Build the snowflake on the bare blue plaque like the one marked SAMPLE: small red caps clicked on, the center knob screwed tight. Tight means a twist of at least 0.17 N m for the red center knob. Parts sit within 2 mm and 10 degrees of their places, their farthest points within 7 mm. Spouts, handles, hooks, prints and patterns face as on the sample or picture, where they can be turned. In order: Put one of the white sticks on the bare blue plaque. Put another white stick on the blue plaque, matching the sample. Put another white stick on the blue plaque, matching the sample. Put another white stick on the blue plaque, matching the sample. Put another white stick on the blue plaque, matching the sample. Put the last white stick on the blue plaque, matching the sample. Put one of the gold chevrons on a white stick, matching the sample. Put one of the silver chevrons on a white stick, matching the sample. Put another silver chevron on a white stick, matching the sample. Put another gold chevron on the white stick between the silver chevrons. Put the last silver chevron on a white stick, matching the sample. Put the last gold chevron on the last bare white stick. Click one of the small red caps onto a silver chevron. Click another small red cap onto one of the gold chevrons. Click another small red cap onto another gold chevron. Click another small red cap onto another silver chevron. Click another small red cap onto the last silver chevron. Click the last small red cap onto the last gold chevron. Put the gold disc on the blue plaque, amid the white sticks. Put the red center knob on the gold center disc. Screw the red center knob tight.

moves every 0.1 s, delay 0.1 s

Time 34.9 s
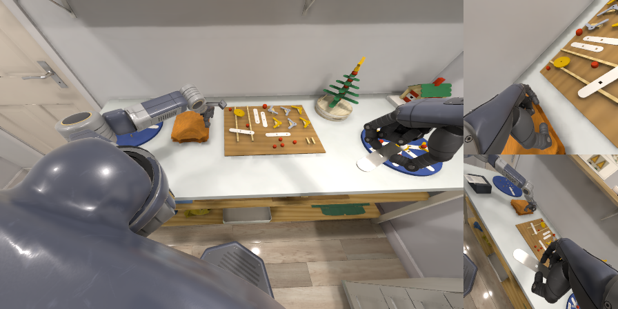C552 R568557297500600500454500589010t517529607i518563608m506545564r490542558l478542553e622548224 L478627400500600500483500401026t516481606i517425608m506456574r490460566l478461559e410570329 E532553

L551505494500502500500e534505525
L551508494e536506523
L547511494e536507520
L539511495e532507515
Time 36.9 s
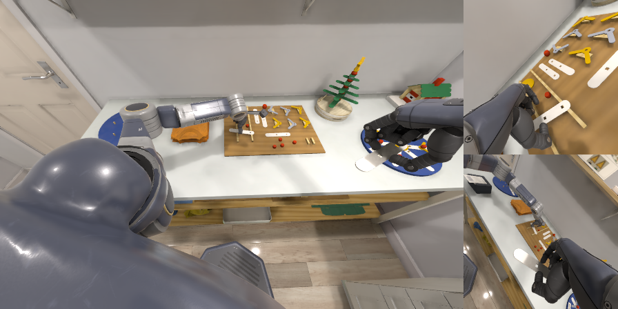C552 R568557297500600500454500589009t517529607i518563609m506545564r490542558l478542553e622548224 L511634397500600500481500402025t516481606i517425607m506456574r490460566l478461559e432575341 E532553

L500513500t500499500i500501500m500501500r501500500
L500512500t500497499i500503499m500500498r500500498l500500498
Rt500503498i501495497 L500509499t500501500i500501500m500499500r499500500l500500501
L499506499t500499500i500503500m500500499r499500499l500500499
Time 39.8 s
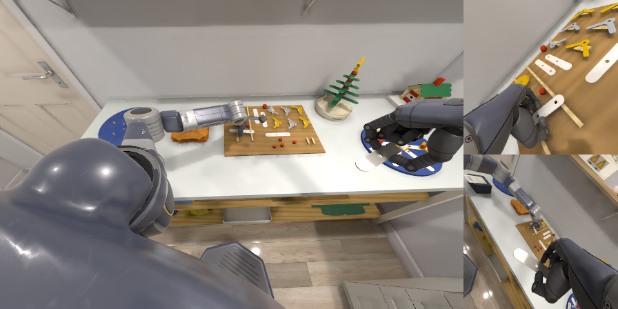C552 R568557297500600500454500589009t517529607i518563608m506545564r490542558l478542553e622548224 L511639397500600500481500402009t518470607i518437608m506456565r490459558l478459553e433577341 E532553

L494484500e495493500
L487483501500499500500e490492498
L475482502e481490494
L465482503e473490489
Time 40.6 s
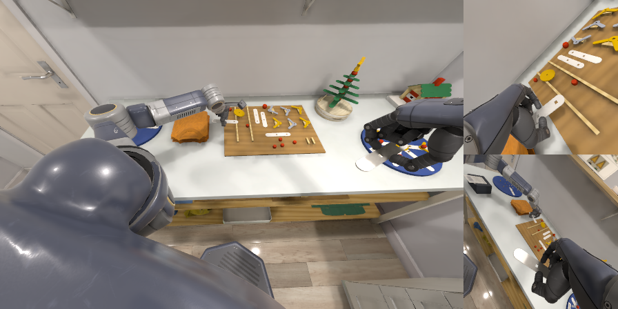C552 R568557297500600500454500589009t517529607i518563608m506545564r490542558l478542553e622548224 L485625400501600500484500401009t518470607i518437608m506455564r490458558l478459553e413569331 E532553

L447489505500493500500e476495479
L447494504500489501500e479496480
L447499503500486501500e482499481
L446502503500483500500e485501482
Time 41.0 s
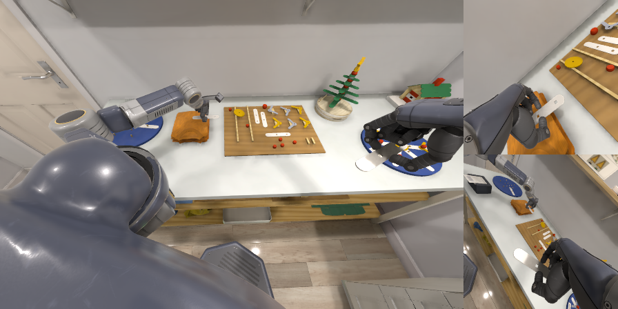C552 R568557297500600500454500589009t517529607i518563608m506545564r490542558l478542553e622548224 L461622403500600500499500400009t518470607i518437608m506455564r490458558l478459553e403567322 E532553

L446503503500482500500e487501483
L446503503500482500500e489500485
L446503503500482500500e491501487
L446502503500482501500e493501489
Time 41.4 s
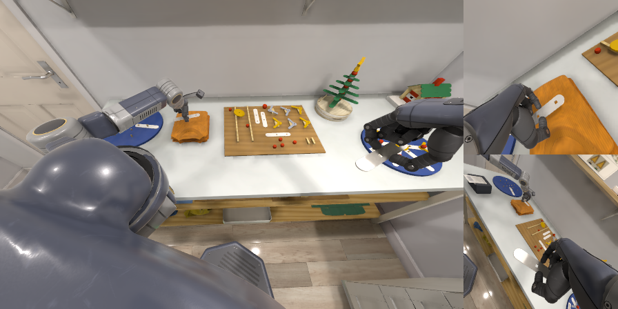C552 R568557297500600500454500589009t517529607i518563608m506545564r490542558l478542553e623548224 L438624405501600500526500403009t518470607i518437608m506455564r490458558l478459553e398568314 E532553

L447502503500482501500e495500492
L447503503500482500500e496501493
L446503503500482500500e497502494
L446502503500482501500e499500498
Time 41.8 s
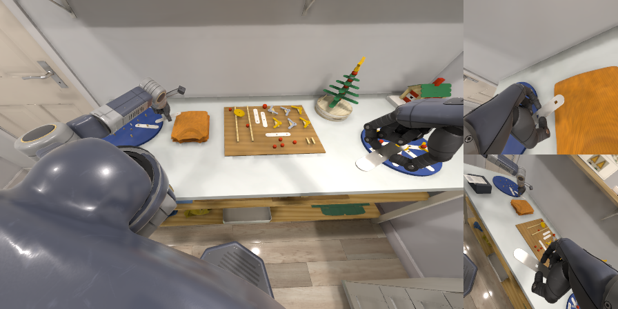C552 R568557297500600500454500589009t517529607i518563608m506545564r490542558l478542553e623548224 L414625407501600500551500414009t518470607i518437608m506455564r490458558l478459553e395568311 E532553

L447503503500483501500
L447503502501483501500
L448504498501485501500e500501500
L448505494500488500500e499500498
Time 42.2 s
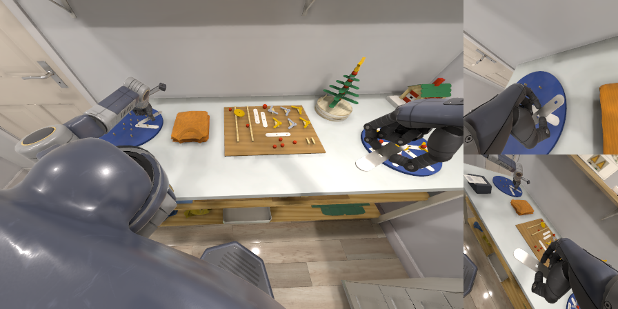C552 R568557297500600500454500589009t517529607i518563608m506545564r490542558l478542553e623548224 L391627408500600500571500429009t518470607i518437608m506455564r490458558l478459553e395569310 E532553

L449508489500492500500e497503493
L450511484500495501500e495505487
L450512480501497501500e494508486
L451513480501498500500e496509487
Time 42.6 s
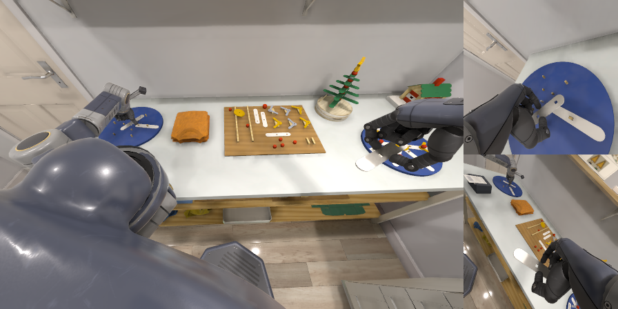C552 R568557297500600500454500589009t517529607i518563608m506545564r490542558l478542553e623548224 L368632402500600500577500436009t518470607i518437608m506455564r490458558l478459553e393571306 E532553

L456512481e497507491
L463510483500499501500e498505494
L474506488
L484503492
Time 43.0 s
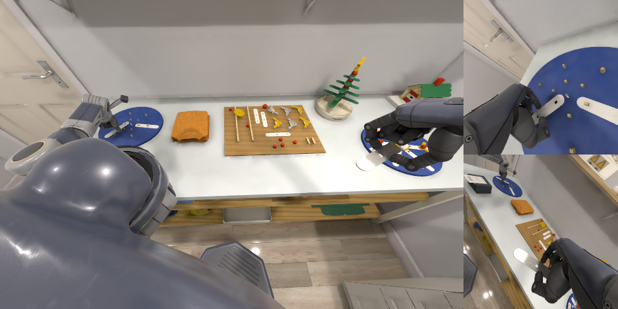C552 R568557297500600500454500589009t517529607i518563608m506545564r490542558l478542553e623548224 L352637396500600500578500437009t518470607i518437608m506455564r490458558l478459553e393573303 E532553

L493501496
hold
hold
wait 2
L501498499
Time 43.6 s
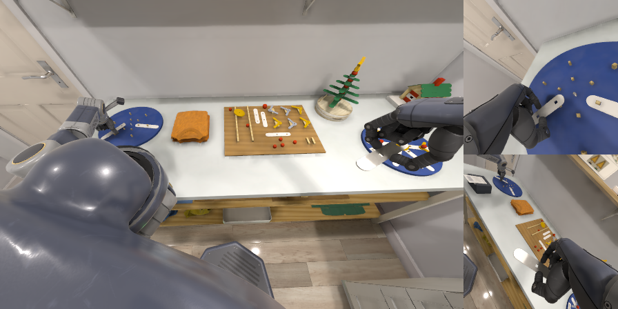C552 R568557297500600500454500589009t517529607i518563608m506545564r490542558l478542553e623548224 L350637395499600500578501437009t518470607i518437608m506455564r490458558l478459553e393574303 E532553

Lt499497498i501506497r499499499
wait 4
L500501498500501501500
L500503498
L500505498499501501500
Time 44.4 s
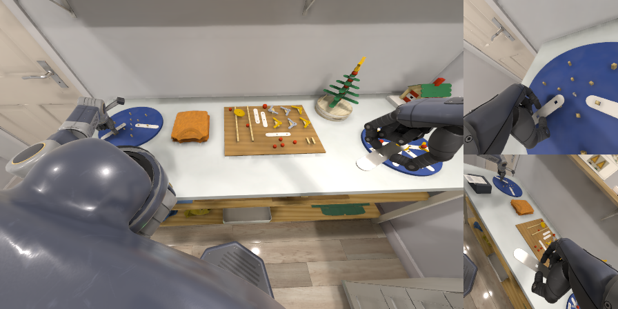C552 R568557297500600500454500589009t517529607i518563608m506545564r490542558l478542553e623548224 L350638395499600500577501436009t518470607i518437608m506455564r490458557l478459552e393574302 E532553

L500506499
L501507499
L501507499
L500505499
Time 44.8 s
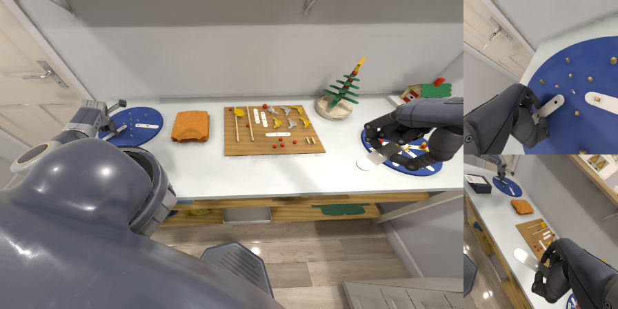C552 R568557297500600500454500589009t517529607i518563608m506545564r490542558l478542553e623548224 L350641395498600499577501436009t518470607i518437608m506455564r490458557l478459552e393576303 E532553

L500502499
hold
hold
Lt499498499i500503499
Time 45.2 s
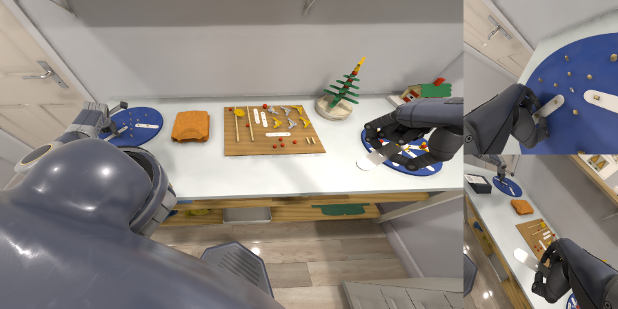C552 R568557297500600500454500589009t517529607i518563608m506545564r490542558l478542553e623548224 L350642395498600499577501436009t518470607i518437608m506455564r490458557l478459552e394576304 E532553

Rt499502499i501494497 Lt501500500i500501500
L501498498t500502500i500498500
Lt500503500i500497500
L500496499t499505500i499495499
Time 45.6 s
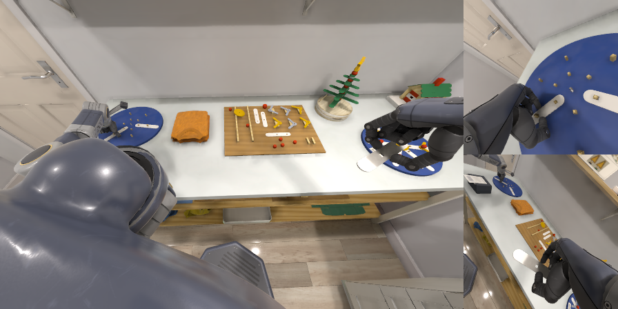C552 R568557297500600500454500589010t517529607i518563608m506545564r490542558l478542553e623548224 L350642395498600499577501436012t518472607i518435608m506455564r490458557l478459552e394576303 E532553

L500494499t499510501i499489499m500501504r500500503l500501502
L500491499m500501507r500500504l501502503
L501488498t499504499m500501507r500501503l501502503
L506485498500501500500i500499500m500500505r500500502l501502503
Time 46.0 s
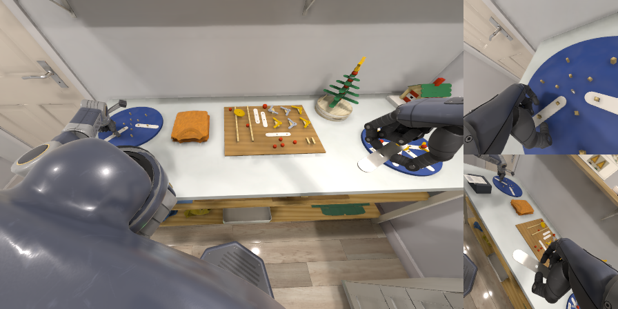C552 R568557297500600500454500589010t517529607i518563608m506545564r490542558l478542553e623548224 L350639395498600499577501436026t517481607i517425608m506457571r490458561l479461555e393575303 E532553

L513483499500502500500m500500503r500500502l500500502
L525483499500503500500r500500502l500500502e494489492
L536484499500504500500m500500501r500500502
L546485498500505499500r500500502l501500502
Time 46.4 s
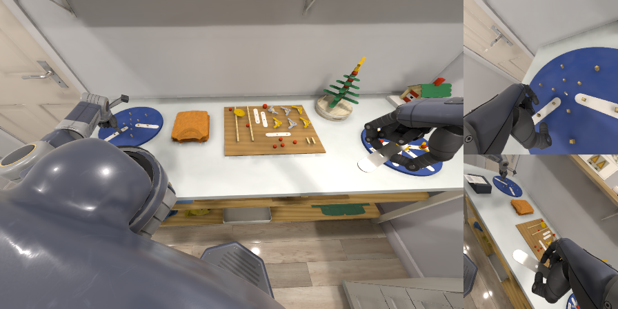C552 R568557297500600500454500589010t517529607i518563608m506545564r490542558l478542553e623548224 L361632395498600499574501433025t516481606i517425608m506457574r490458563l478461558e390571299 E532553

L552486499500506499500
L554488499500507500500r500501501e498494497
L554491499500507500500r500501501e499494500
L553495499500506499500e501499503
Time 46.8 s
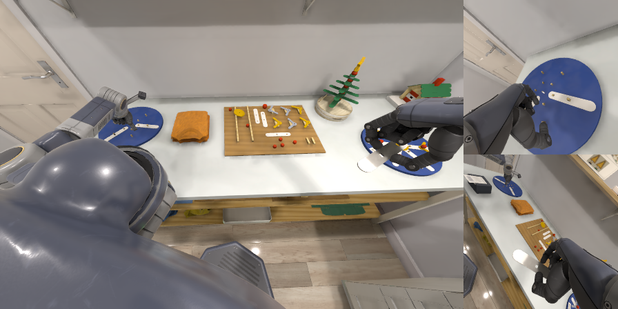C552 R568557297500600500454500589010t517529607i518563608m506545564r490542558l478542553e623548224 L383627395498600500567501426025t516481606i517425608m506457574r490459565l479461559e389569297 E532553

L554497499500506499500r500501501e503502508
Rt501503498i501495498 L554498499500507499500e504501511
L554499499499507499500e505501513
L554499499499506499500e507503516
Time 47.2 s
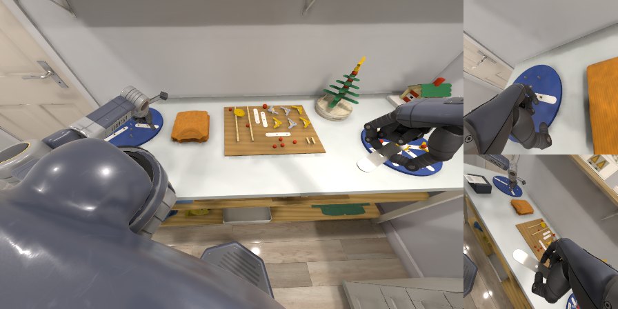C552 R568557297500600500454500589010t518529607i518563608m506545564r490542558l478542553e623548224 L407626394499600500560501420025t516481606i517425608m506457574r490460566l479461559e391570301 E532553

L554500499500506500500e509501520
L554500499500507500500
L553499499500507500500
L554499499500506499500e514503524
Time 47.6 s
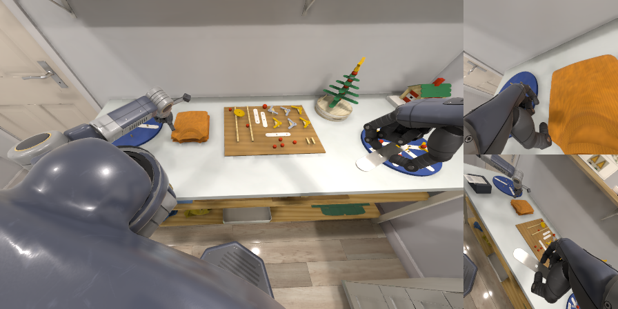C552 R568557297500600500454500589010t518529607i518563608m506545564r490542558l478542553e623548224 L430627394498600500551501414025t516481606i517425608m506457574r490460566l479461559e395571309 E532553

L554499499500506499500e517501527
L553499499500507500500e519502527
L553499499500507500500e522502528
L554499498500506499500e524501528
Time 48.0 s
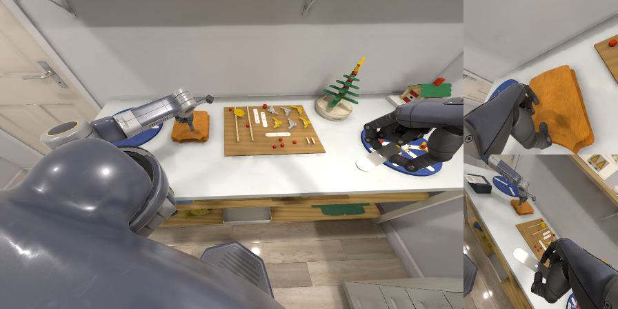C552 R568557297500600500454500589010t518529607i518563608m506545564r490542558l478542553e622548224 L454627394499600500543500410025t516481606i517425608m506457574r490460566l479461559e403572321 E532553

L554499498500506499500e527502528
L553499499500507500500e529501527
L553499499500507500500e534502527
L553499499500506500500e535502525
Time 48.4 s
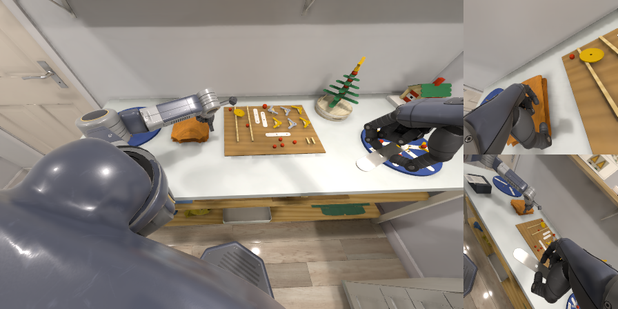C552 R568557297500600500454500589010t518529607i518563608m506545564r490542558l478542553e622548224 L477627394499600500534500406025t516481606i517425608m506457574r490460566l479461559e416572333 E532553

L553500499500506499500e537501523
L553499499500506499500e538499521
L553499499500507500500
L553500499501507500500
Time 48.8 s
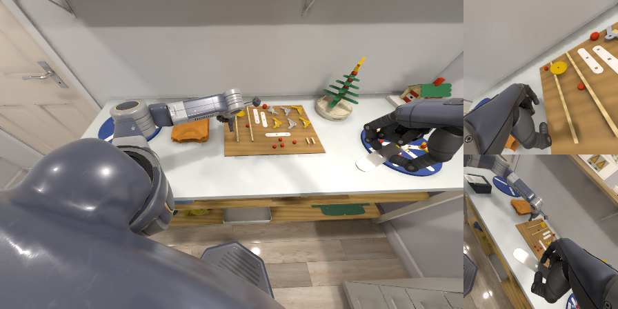C552 R568557297500600500454500589010t518529607i518563608m506545564r490542558l478542553e622548224 L500627394499600499525499403025t516481606i517425608m506457574r490460566l479461559e432572342 E532553

L553501499501506499500
L553503499500506499500e545499511
L553507499500507500500e546499508
L552511499501507500500e546503504
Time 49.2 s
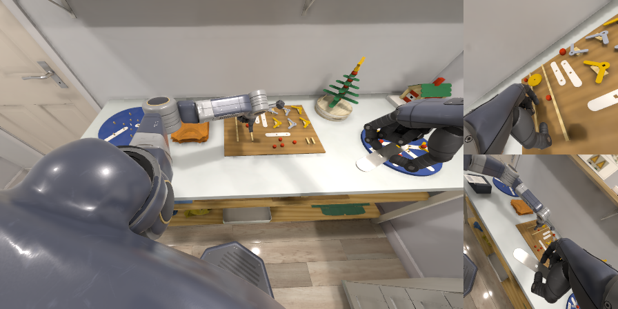C552 R568557297500600500454500589010t518529607i518563608m506545564r490542558l478542553e622548224 L524629394499600499515500401025t516481606i517425608m506457574r490460566l479461559e452572346 E532553

Rt499504497i501496498 L551514498501506499500e545506500
L546513498500505499500e542506497
L540511499500505499500e539503496
L528508500501504499500
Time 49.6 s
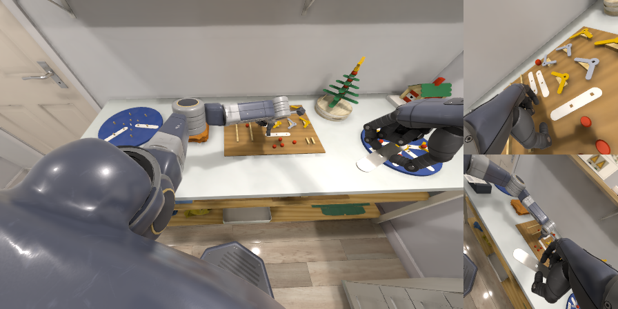C552 R568557297500600500454500589009t518529607i518563608m506545564r490542558l478542553e622548224 L544635393500600499507499400025t516481606i517425608m506457574r490460566l479461559e470574345 E532553

L516505499
L506502499
hold
hold
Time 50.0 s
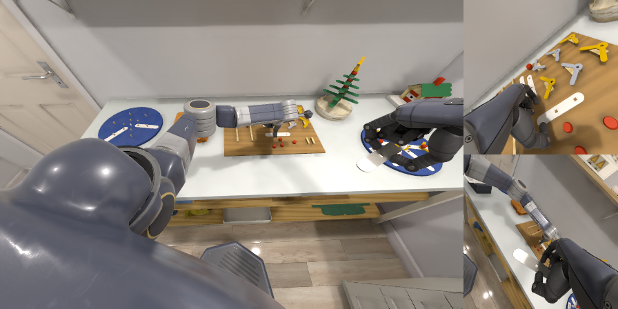C552 R568557297500600500454500589009t517530607i518564608m506545564r490542558l478542553e622548224 L549636393500600500505500400025t516481606i517425608m506457574r490460566l479461559e474575345 E532553

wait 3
L498499499
L498500499
hold
hold
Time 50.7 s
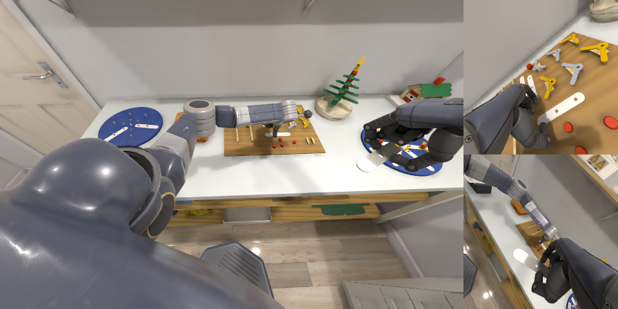C552 R568557297500600500454500589009t517530607i518564608m506545564r490542558l478542553e622548224 L549636393501600500505500400025t516481606i517425608m506457574r490460566l479461559e474575345 E532553

hold
L499502500500501500500i500501500
L498505500t500497500i500503499m500500498r500500499l500499499
L498510499t500499500i500501500m500500501r501500500l500499500
L499512499500501501500t500497500i500502500m500500499r500500499l500500499
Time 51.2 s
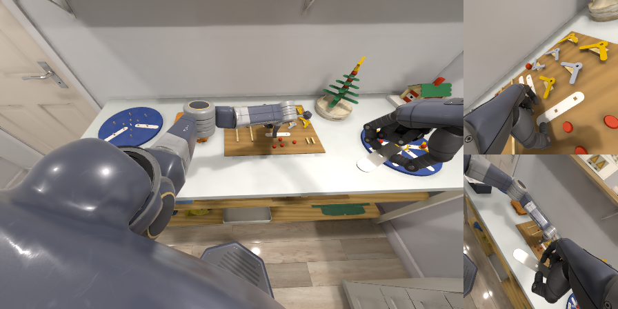C552 R568557297500600500454500589009t517530607i518564608m506545564r490542558l478542553e622548224 L548638394500600500504500400023t516480606i517427607m506457573r490460565l479461559e473576344 E532553

L499512499t501499500m500500501r500500501l500500501
L499509499i500502500r499500500
L499506499t500501500i500500501r500500501
L499503500t500499500
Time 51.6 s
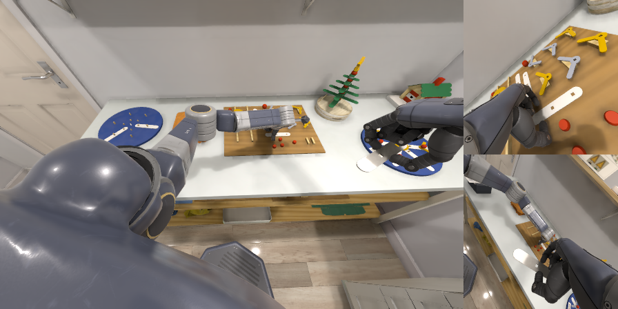C552 R568557297500600500454500589009t517530607i518564608m506545564r490542558l478542553e622548224 L548643393499600500503500400020t517478606i517429607m506457574r490460566l479461560e474578343 E532553

L499501500t500499500
Li500499500
hold
hold
Lt500495500i500504501
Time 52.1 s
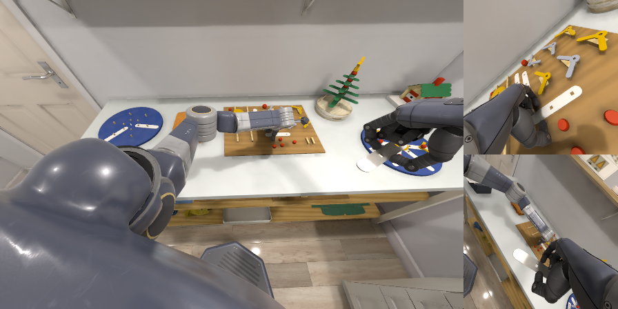C552 R568557297500600500454500589009t517530607i518564608m506545564r490542558l478542553e622548224 L548644394500600500503500400019t517477606i517429607m506457574r490460566l479461560e474579344 E532553

hold
Li500504501
Li501505500
Lt501499500i501505500
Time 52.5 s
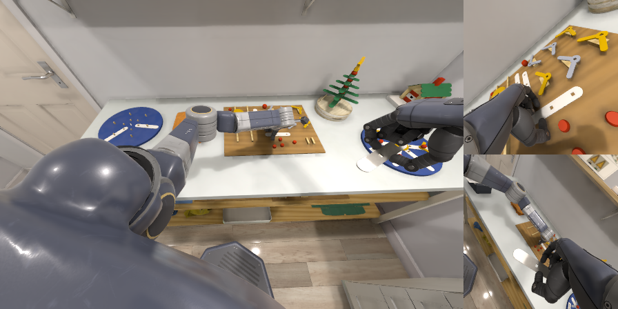C552 R568557297500600500454500589009t517530607i518564608m506545564r490542558l478542553e622548224 L548643394500600500504500400013t517472606i517433608m506457574r490460566l479461560e474579343 E532553

Lt501498500i501505500
Lt500498500i500505500
Lt500497500i500505500
Lt500501500i500501500
Lt500498498i500503498m500500498r500500498l500500498
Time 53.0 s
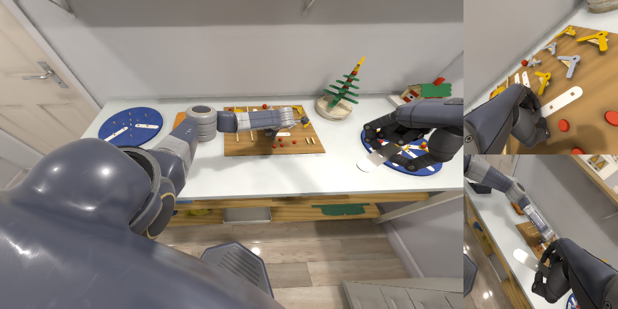C552 R568557297500600500454500589009t517530607i518564608m506545564r490542558l478542553e622548224 L548643394500600500504500400009t517471607i518437608m506457574r490460566l479461560e474579344 E532553

Li501503498m500500497r500500497
Lt501496499i501504499m500500497r500500497l501500497
Lt500497499m500500497r500500497
Lm500500497r500500497l501499498
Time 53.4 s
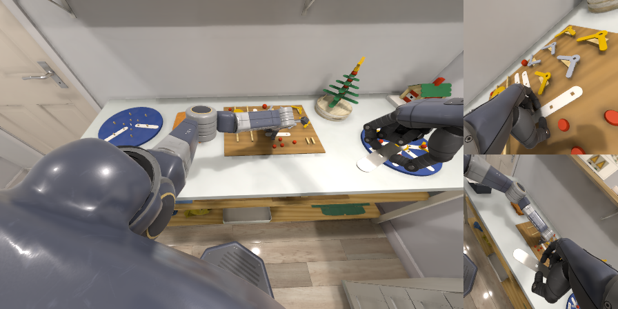C552 R568557297500600500454500589009t517530607i518564608m506545564r490542558l478542553e622548224 L548644394500600500504500400009t518471606i518436608m506457571r490460563l479461557e474579344 E532553

Lm500500497r500500497l500500498
L500499499
Rt500502498i500495498 L500498499m500500497r500499497l500500498
L499494499
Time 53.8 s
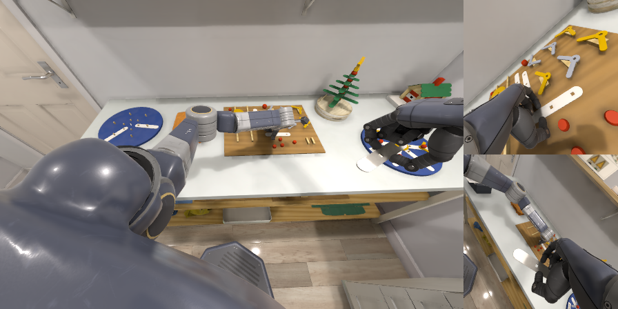C552 R568557297500600500454500589009t518530607i518564608m506545564r490542558l478542553e622548224 L548643393500600500503500400009t518471607i518437608m506457567r490460560l479460554e474578343 E532553

L499489499
L496485499500499500500t500497498m500499498r499499499l500499499
L491483499500497500500e492491503
L481482499500494499500e486490505
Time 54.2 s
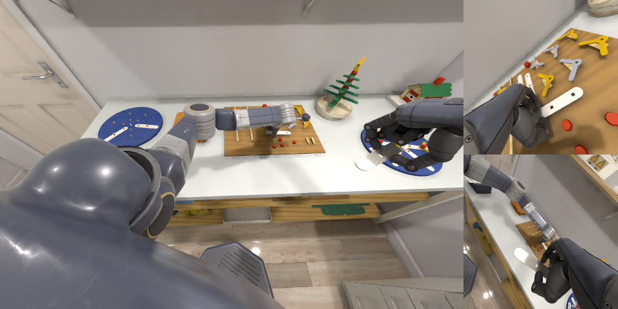C552 R568557297499600500454500589009t518529606i518564608m506545564r490542558l478542553e622548224 L547638393500600500505500400009t518471607i518436608m506456564r490459558l478459553e472576345 E532553

L469481498500491500500
L458482497500488500500
L451482497500485500500
L448485496500483500500e466496501
